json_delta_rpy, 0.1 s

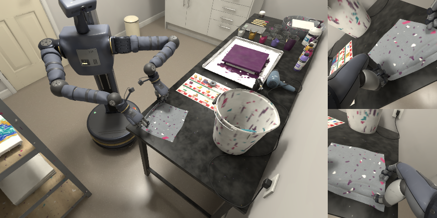R 517 310 42, -16 30 -94, 77 64 7, 46, tips 15 17 125, 24 77 126, 6 77 125, -10 40 66, -21 39 60. L 364 430 50, -4 -5 -100, -71 -70 7, 0, tips 15 -39 124, 21 -48 125, 4 -48 126, -13 -47 122, -28 -49 109. Camera 1177 351 898, -66 8 -75, 12 99 0

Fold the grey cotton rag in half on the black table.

{"right": {"position": {"x": 0.2, "y": -0.8, "z": -0.6}, "rotation": {"roll": 0.3, "pitch": 0.1, "yaw": 0.0}, "grip": 0.47}}
